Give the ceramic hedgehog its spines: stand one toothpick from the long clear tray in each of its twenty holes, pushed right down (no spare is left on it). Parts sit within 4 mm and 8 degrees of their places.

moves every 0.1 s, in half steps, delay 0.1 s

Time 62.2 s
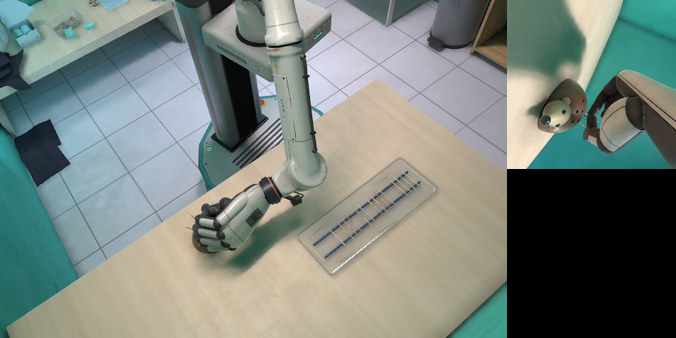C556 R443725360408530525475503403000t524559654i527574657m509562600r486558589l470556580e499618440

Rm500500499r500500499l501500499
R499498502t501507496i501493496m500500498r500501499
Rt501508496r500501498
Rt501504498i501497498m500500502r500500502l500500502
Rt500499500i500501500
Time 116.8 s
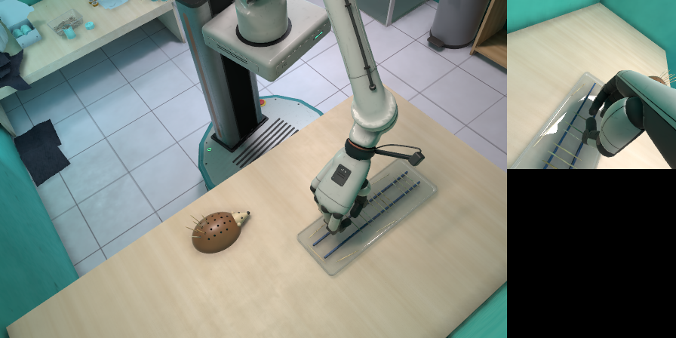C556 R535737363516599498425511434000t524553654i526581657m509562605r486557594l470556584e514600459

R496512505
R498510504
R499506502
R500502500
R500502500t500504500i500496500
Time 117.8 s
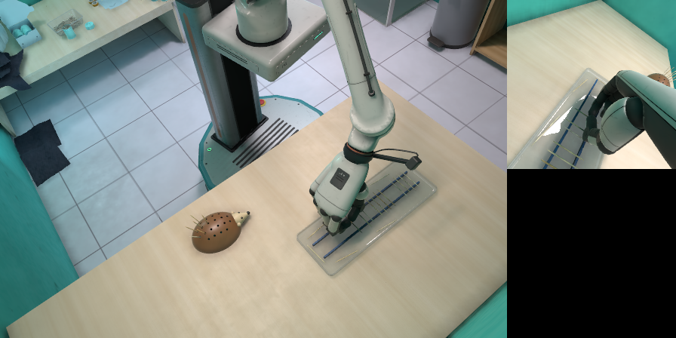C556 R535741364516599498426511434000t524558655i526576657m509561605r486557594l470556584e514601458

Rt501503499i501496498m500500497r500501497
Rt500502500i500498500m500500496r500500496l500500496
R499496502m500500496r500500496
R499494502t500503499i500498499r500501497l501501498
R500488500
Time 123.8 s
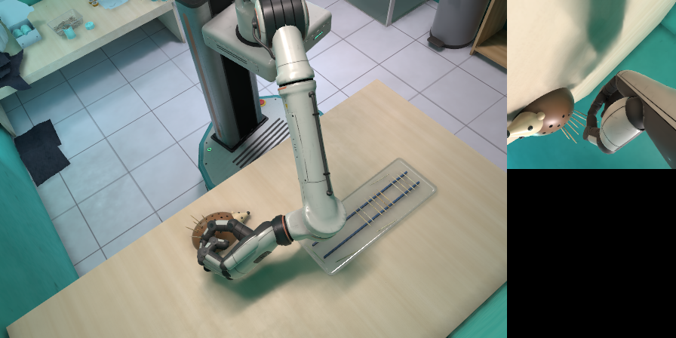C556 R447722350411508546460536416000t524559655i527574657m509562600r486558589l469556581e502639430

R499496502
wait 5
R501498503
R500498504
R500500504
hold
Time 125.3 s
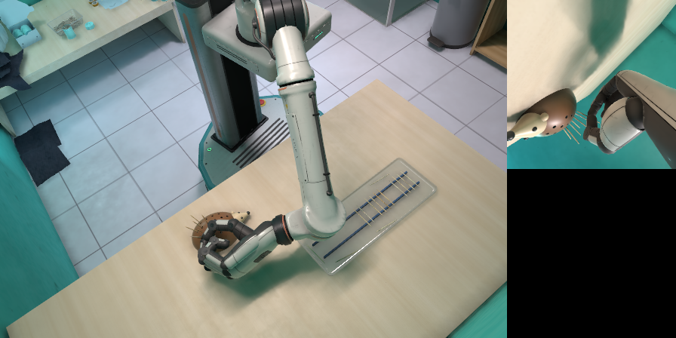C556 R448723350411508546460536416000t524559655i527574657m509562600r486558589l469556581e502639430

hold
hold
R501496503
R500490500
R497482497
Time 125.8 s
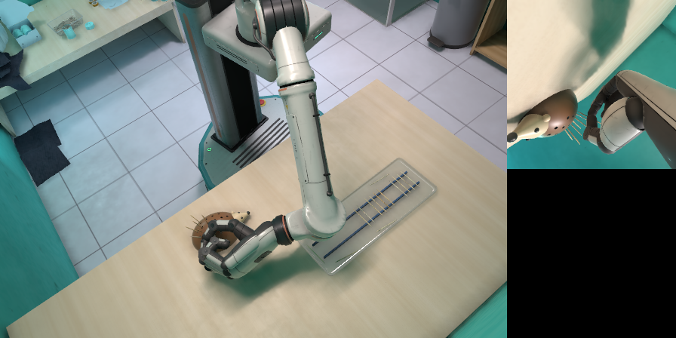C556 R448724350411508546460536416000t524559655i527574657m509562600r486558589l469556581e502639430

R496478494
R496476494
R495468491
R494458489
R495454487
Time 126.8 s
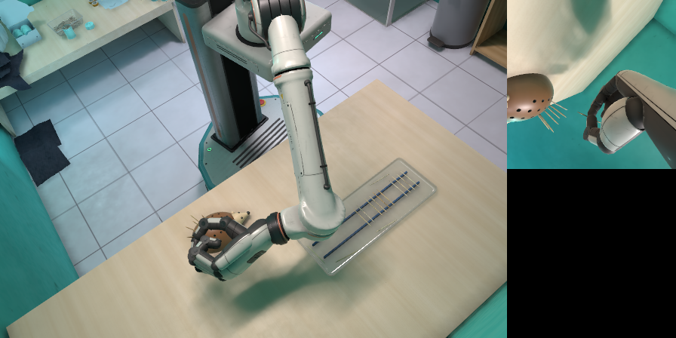C556 R446710345411509546460536416000t524559655i527574657m509562600r486558589l469556581e501635431

hold
R502506505497496501500
R505524513495488502500
R507536519492480503500
R506540520492478503500
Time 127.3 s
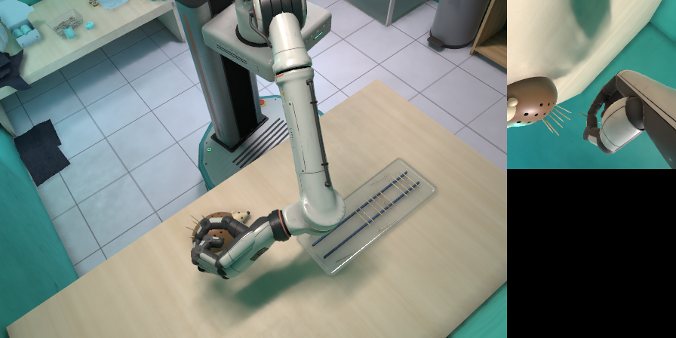C556 R446714346409508540465533412000t524559655i527574657m509562600r486558589l469556581e501633432

R505530518493482501500
hold
R500500504
hold
hold
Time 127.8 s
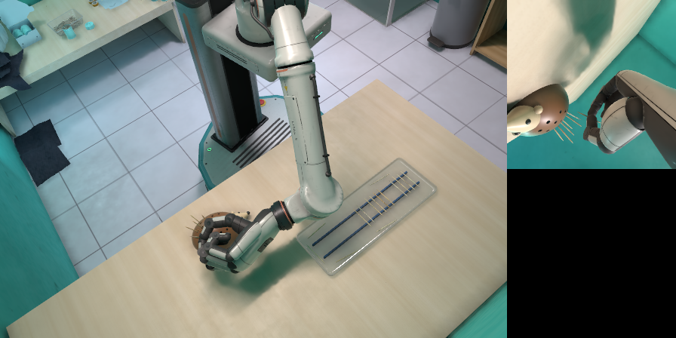C556 R447719348405509530474529408000t524559655i527574657m509562600r486558589l469556581e502629434

hold
hold
hold
R500496504
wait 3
R499498502
R500502504
R500506504
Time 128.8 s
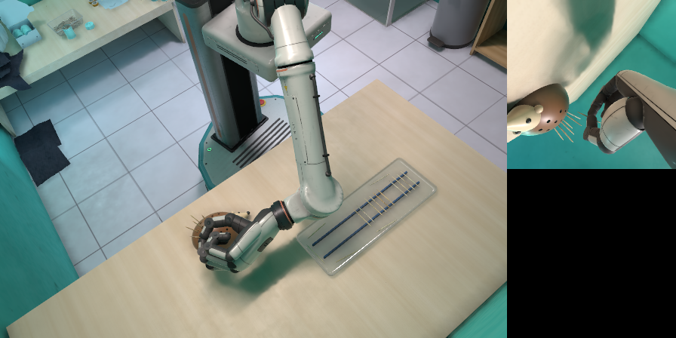C556 R447719348405509530473529408000t524559655i527574657m509562600r486558589l469556581e502629434

R502508505
R502506505
R502506505
R500508504
R500508504
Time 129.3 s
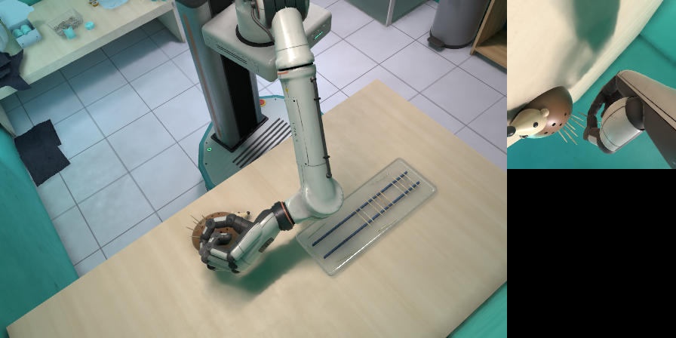C556 R447721349405509530473529408000t524559655i527574657m509562600r486558589l469556581e503630434

R499506506
R500502504
R500502504
R500502504
R502502505
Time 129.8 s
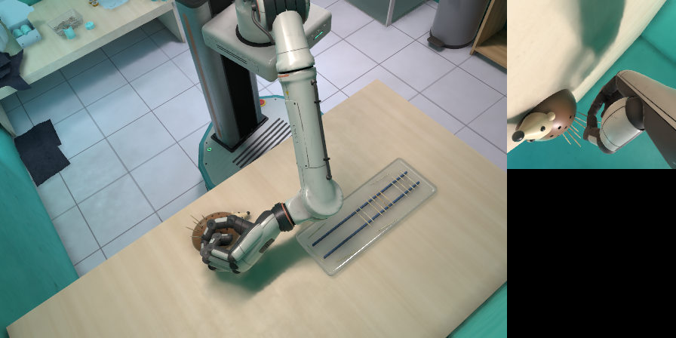C556 R447724350405509530473529408000t524559655i527574657m509562600r486558589l469556581e503631433

hold
R500502504
R499504506
R501506507
R502506505
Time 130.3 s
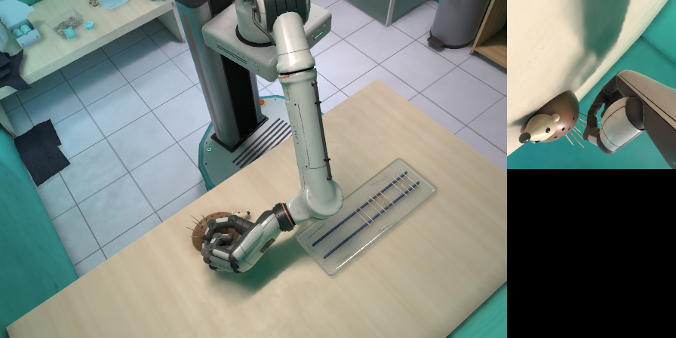C556 R448725350405509530473529408000t524559655i527574657m509562600r486558589l469556581e503631433

R502506505
R502506505
R502506505
R500506504
R499504506
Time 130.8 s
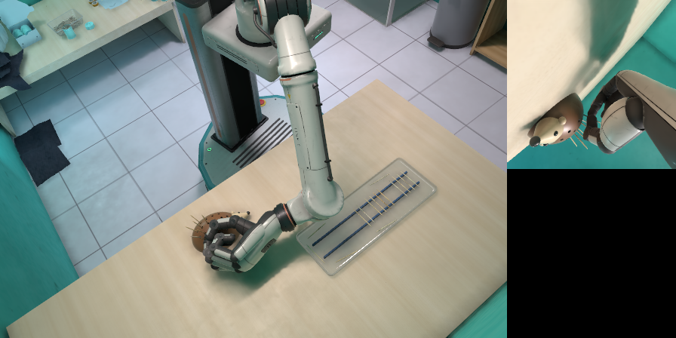C556 R448727351405509530473529408000t524559655i527574657m509562600r486558589l469556581e503633433

R501504507
R499496502
hold
hold
hold
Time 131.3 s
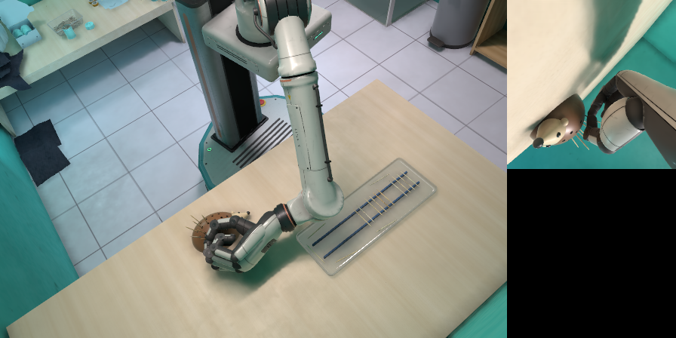C556 R448728351405509530473529408000t524559655i527574657m509562600r486558589l469556581e503633433

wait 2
Rt501502499i500498499m500500502r500500502l501499501
Rt501500500i499500500m500500503r500500503l500500502
Rt500495500i499505500l500500502
Rt501492500i499507500m499500503r500500503l500500502
Rt500493500m499500503
Rt500497500l501499501
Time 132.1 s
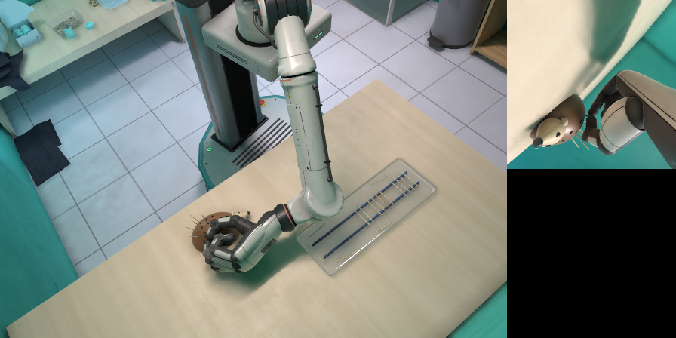C556 R448728351405509530473529408000t524555655i526578657m509562603r486558592l469556583e503633433

hold
Rt500501500l501500501
R501496503
R499492502
R497482497
R495470491
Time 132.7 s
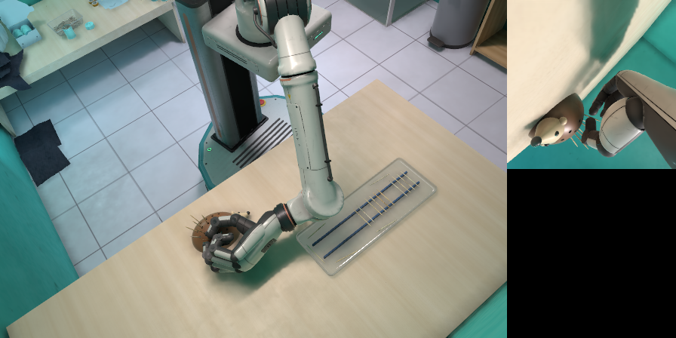C556 R448727351405509530473529408000t524552655i526581657m509562605r486558594l470556585e503633433

R494460489
R493456486
R501456487497502497500
R527462495490508489500
R550468501483512479500
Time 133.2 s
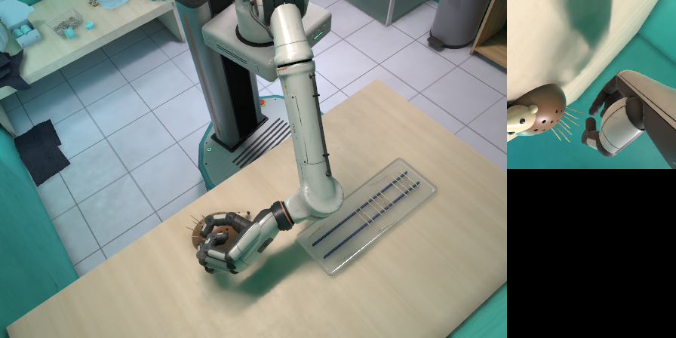C556 R448717348406512531473528408000t524552655i526581657m509562605r486558594l470556585e502628434

R563480507481514474500
R565490512479516473500
R564496514479518473500
R566496515478518472500
R565498517478518470500
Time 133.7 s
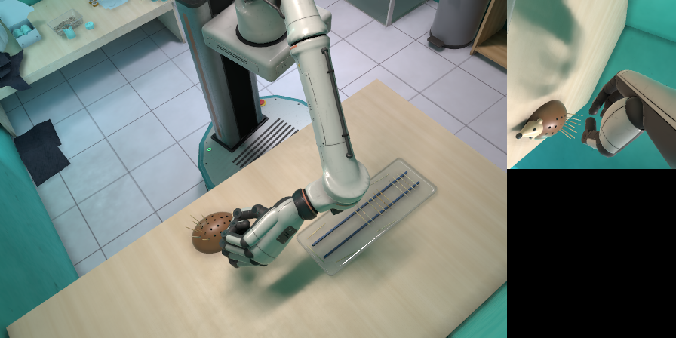C556 R466715350417539539465518408000t524552655i526581657m509562605r486558594l470556585e507622438

R567500517478516470500
R565500517480516471500
R567502517480518471500
R564504518480518471500
R563504520479518473500
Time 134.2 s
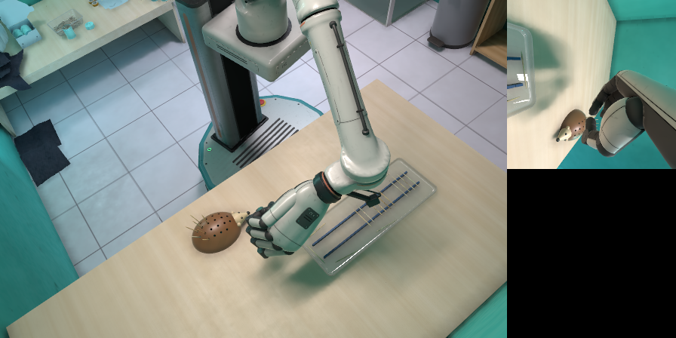C556 R485718354437567540455510411000t524552655i526581657m509562605r486558594l470556585e510615444

R563504520479516473500
R565508521478516470500
R562508519478516470500i501500500
R562510519480516471500m499500500
R563510520480516471500
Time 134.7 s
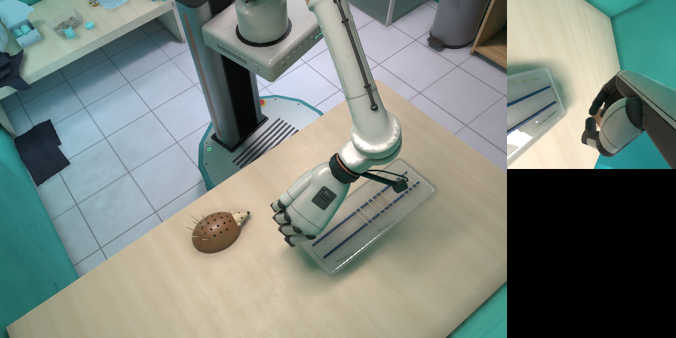C556 R504721358463587532444506417000t524552655i527581657m508562605r486558594l470556585e511607450

R562512522480518471500
R564514523478518470500i499500500m501500500
R564516523478516470500
R564516523480516471500
R562520522480516471500
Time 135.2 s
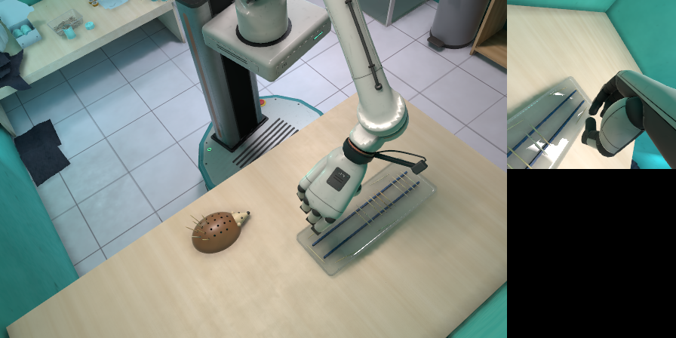C556 R523726363491598517433506426000t524552655i526581657m509561605r486558594l470556585e513601457

R562524524480516471500
R558528522481514474500
R546532519486512478500
R533530515490508484500
R515516507
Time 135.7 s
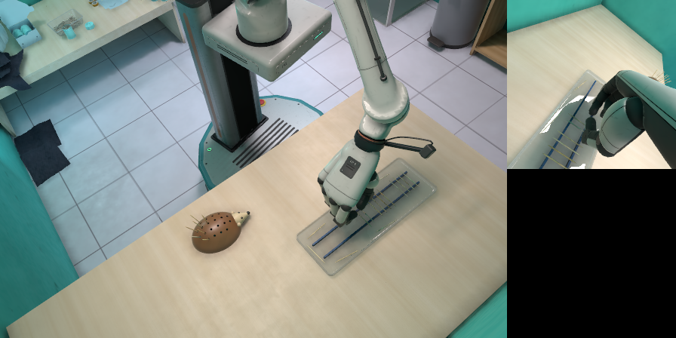C556 R540734367514599500426511434000t524552655i526581657m509561605r486558594l470556585e515599462

R501502503499500497500
R497498501
hold
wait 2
R498498499
R497498497
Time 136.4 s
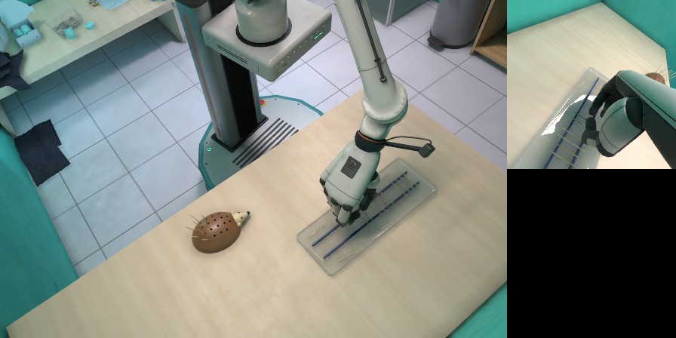C556 R541736367517599499426511434000t524552655i526581657m509561605r486558594l470556585e516599462

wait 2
R499498502
hold
R498504504
R497512505
R496516505
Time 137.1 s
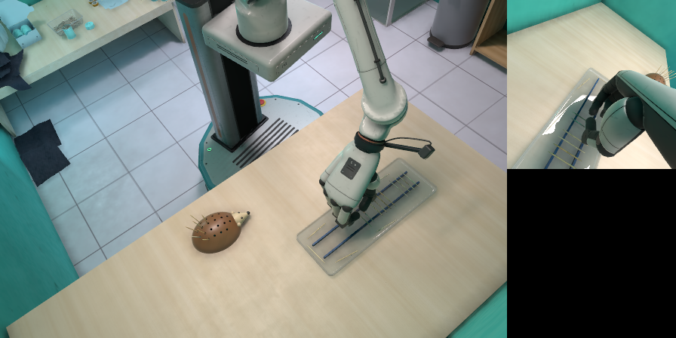C556 R541736367517599499426512434000t524552655i526581657m509561605r486558594l470556585e516599461

R496514505
R498510504
R498508504
R499506502
R499504502t500502500i500498500
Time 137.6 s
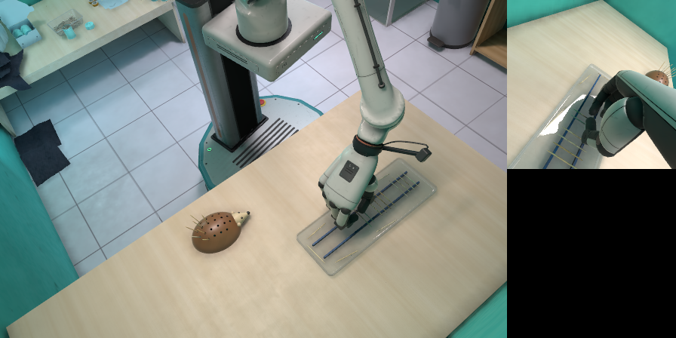C556 R540740368517599499426512434000t524552655i526581657m509561605r486558594l470556585e517601460

R499502502t500505500i500495500
Ri500495500
Ri500494500
Rt500503501
Rt500502499i501496498m500501499r500500499l500500499
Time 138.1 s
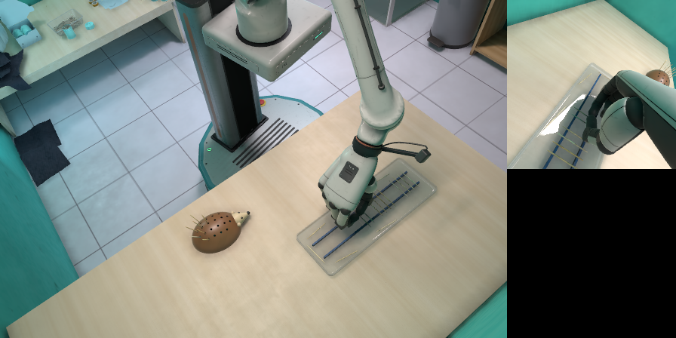C556 R540741368517599499426512434000t525557654i526577657m509561605r486558594l470556585e517601460

Ri501497497m500501498r500500497l500500498
Rt500504498i501495497m500500497l500500497
Rt500502500i500497499m500500496r500500496l501501496
R497496501t500502500m500500496r500500496
R497492501t500503499i500497499r500501497
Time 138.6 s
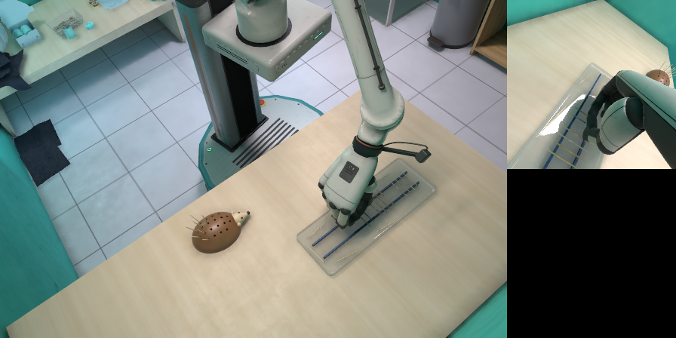C556 R541741368516599499426511434000t524558654i527574656m509562602r486557591l469556582e517601460

R501484498m500500499r500501499
R504478495
R508476493t501504498i501497498
R509476489t501505498i501496498
R506480492t501504498i501497498
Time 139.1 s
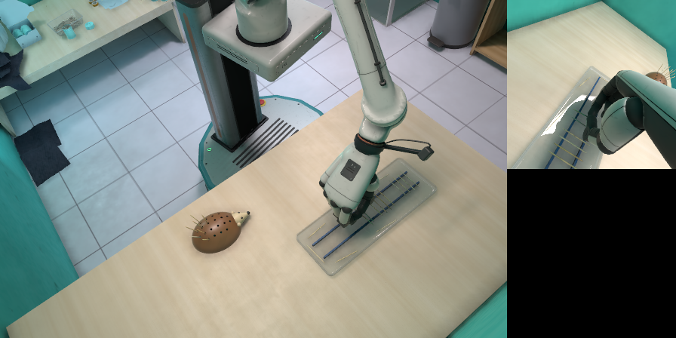C556 R541737367516599499426511434000t524558655i527573656m509562599r486558588l470557580e516600461

Ri500497499
R500498500m500500501r500500501l500500501
hold
hold
hold
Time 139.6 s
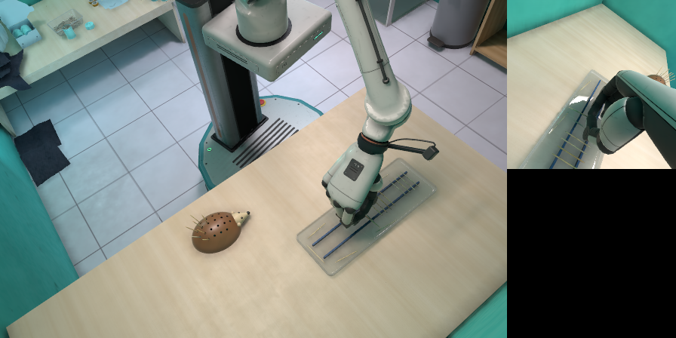C556 R542735365516599499426511434000t524558655i527573656m509562600r486558589l470557580e516600461

R479476497503496508500
R459456494509490519500
R445452490512486526500
R441462490513484528500
R436466491514482531500
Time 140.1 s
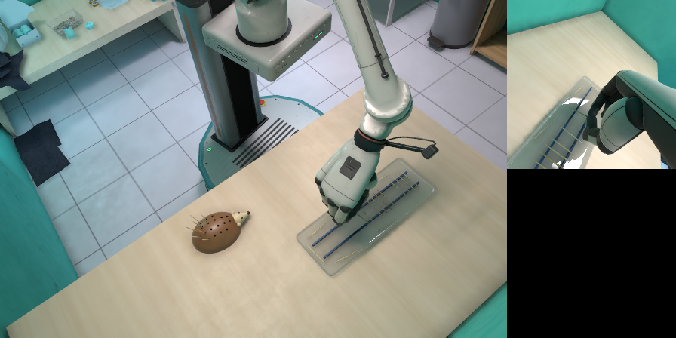C556 R534728364505600505429507430000t524558655i527573656m509562600r486558589l470557581e514598462

R433470491514482533500
R434474490514484533500
R436476491515484533500
R435478492514484533500
R433478491514482533500
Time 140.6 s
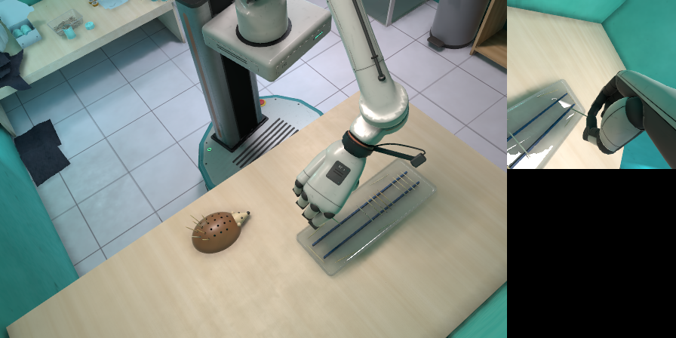C556 R516720362475595517440499420000t524558655i527573656m509562600r486558589l470557581e512599459

R433478491514482533500
R437482493514484533500
R436484495514484533500
R434486494514482533500
R434486494514482533500
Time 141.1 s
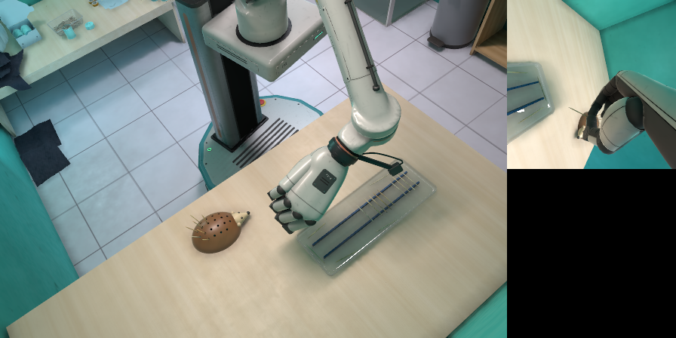C556 R497714360446581522455495411000t524558655i527573656m509562600r486558589l470557581e511601456

R434488494514482533500
R436490495514484531500
R435492497514484531500
R434492496514482533500
R433494498512482532500
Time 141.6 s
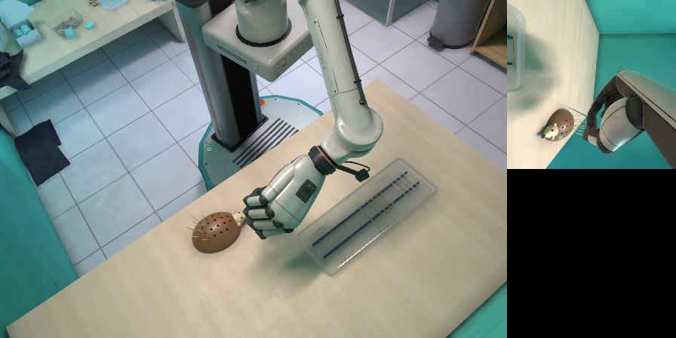C556 R478710357422559522471497404000t524558655i527573656m509562600r486558589l470557581e508603453

R433496498512482532500
R433500498514482533500
R435506499514482531500
R436512501513484530500
R446524504511486525500
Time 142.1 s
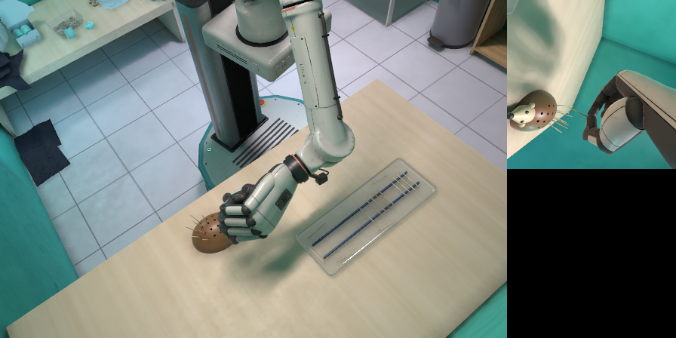C556 R458708356406531513488504401000t524558655i527573656m509562600r486558589l470557581e504606449

R460532506509490519500
R480522506504494511500
hold
hold
hold
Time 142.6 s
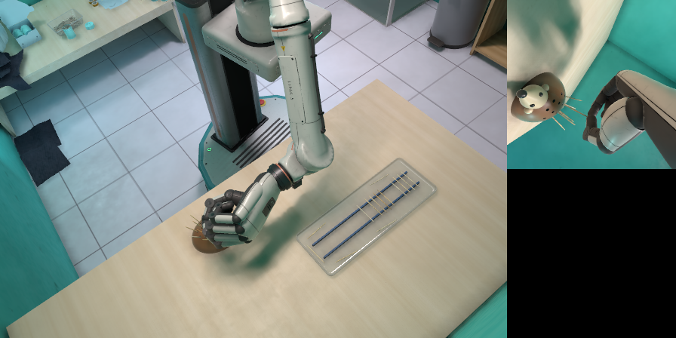C556 R449713356402517507494509401000t524558655i527573656m509562600r486558589l470557581e501611445

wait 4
R500498504
R500502504500498500500
R501506503
R500508504500496500500
R500508504
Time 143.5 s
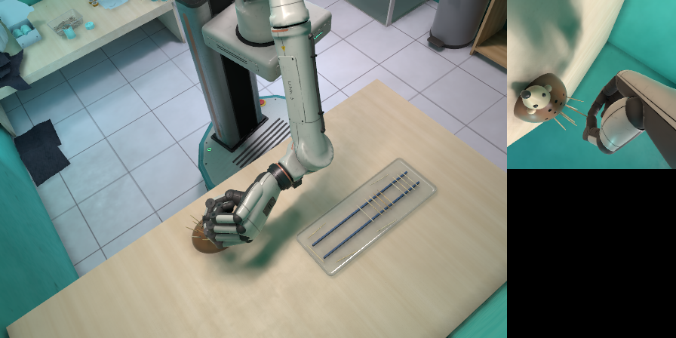C556 R450714356402517506496509401000t524558655i527573656m509562600r486558589l470557581e502611445

R500506504500498500500
R501506503500498500500
R501506503500496500500
R501506503
R500504504
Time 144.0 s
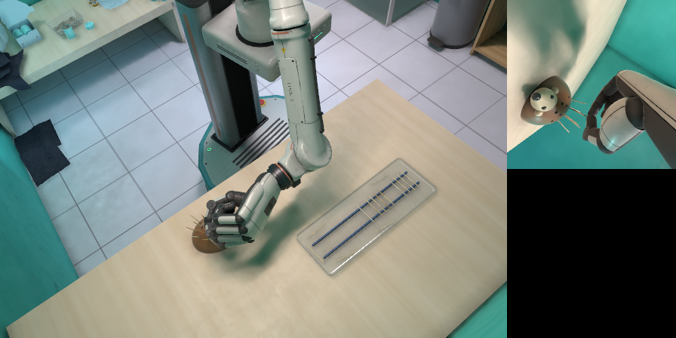C556 R450717356401517503499510400000t524558655i527573656m509562600r486558589l470557581e501611444

R500504504
R500504504
hold
R501502503
R501504503
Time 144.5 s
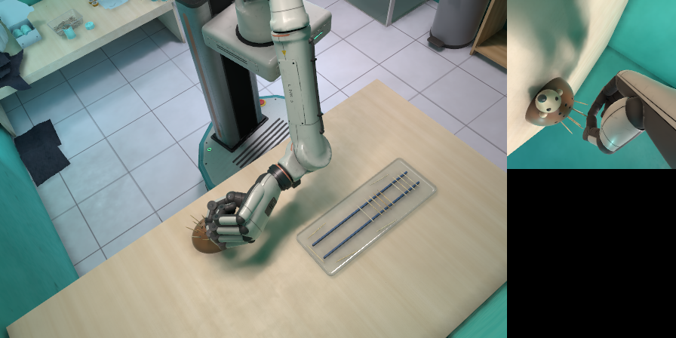C556 R450718356402517503499510400000t524558655i527573656m509562600r486558589l470557581e502612444

R499506502
R498506504
R500506504
R500506504
R501508503
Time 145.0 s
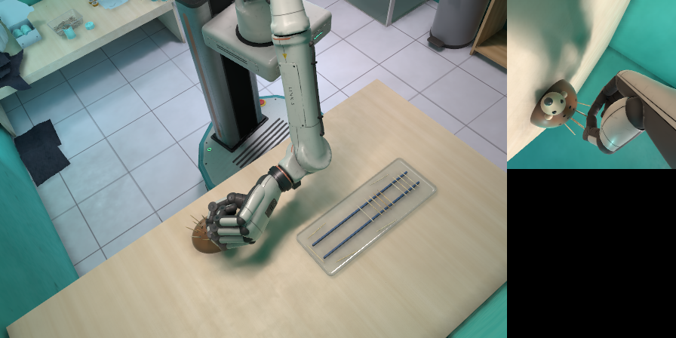C556 R450720357402517503499510400000t524558655i527573656m509562600r486558589l470557581e502613443

R499506502
R499498502
hold
hold
hold
hold
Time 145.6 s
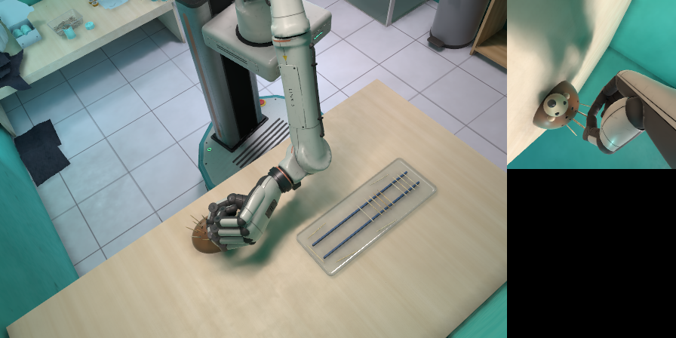C556 R450721357402517503499510400000t524558655i527573656m509562600r486558589l470557581e502614443

hold
Rt500503499
Rt500501500i500499500
Rt500499500i500501500
Rt500498500
Rt500497500i500502500
Rt500497500i499503500
Rt500495500i499507500m500500502r500500502l500500501
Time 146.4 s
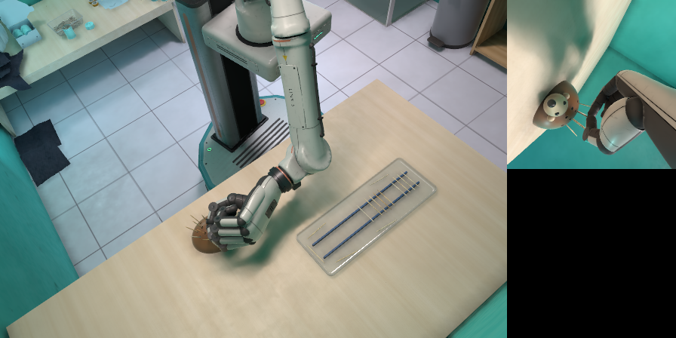C556 R450721357402517503499510400000t524556655i527574656m509562600r486558589l470557581e502614443

Rt500497500m500500503r500500503l500500502
hold
Rm499500503r500499502l500500502
Rr500499502l501499501
Rl501499501
Rm500500501l501499501
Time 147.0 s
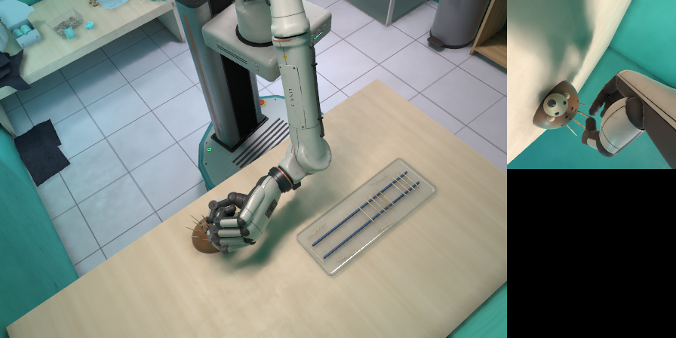C556 R450721357402517503499510400000t524552655i526581656m509562605r486557593l470556584e502614443

R499492502
R499488502
R500480500
R498474499
R498470499
R500470500498502499500
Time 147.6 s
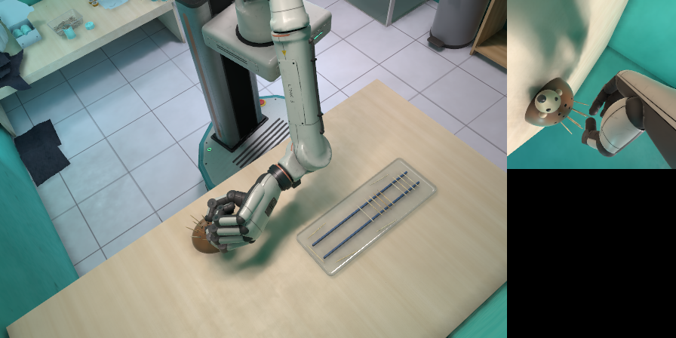C556 R450717356401517503499510400000t524552655i526581657m509562605r486557594l470555584e502612444

R522470501493506490500
R545472503489512480500
R562478504488516473500
R565488508487516470500
R567494509487518470500
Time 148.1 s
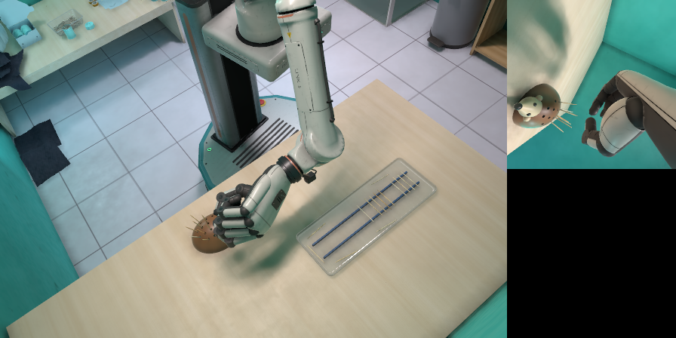C556 R458711357405530509492504400000t524552655i526581657m509562605r486557594l470555584e504606449

R567498509487518470500
R567502509486518467500
R564502509486518467500
R566504510486518467500
R564504509486518469500
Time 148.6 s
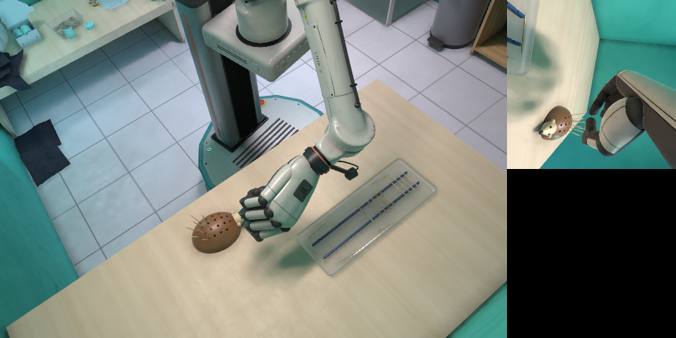C556 R477713359420557518476496403000t524552655i526581657m509562605r486557594l470555584e509603454

R563506511486518469500
R562508513488518468500
R562510513488518468500
R563510511486518467500
R560510512486518467500
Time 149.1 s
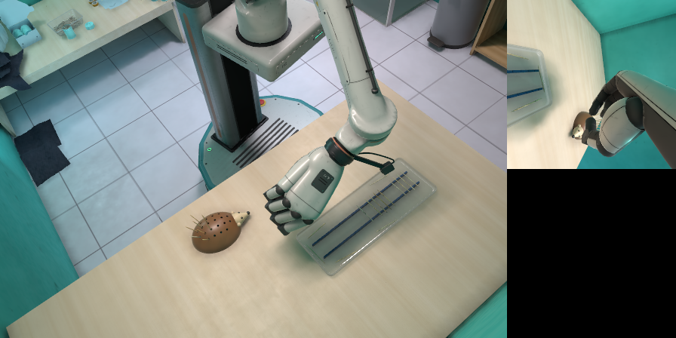C556 R496717362443579520458493409000t524552655i526581657m509562605r486557594l470555584e512601457

R560510512487518470500
R562514513487516470500
R562516513486516467500
R560516514486518467500
R561518515486518467500
